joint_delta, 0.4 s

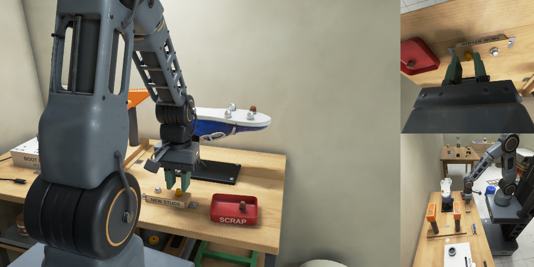R joints -5 12 133 0 35 -1, 378 28 801, -1 -1 -100, -11 99 0, 27. Torso joints 385. Base. Camera -197 -277 1203, 85 36 -39, 39 -92 -1

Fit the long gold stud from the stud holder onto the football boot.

R498516501500483502500 B500500500
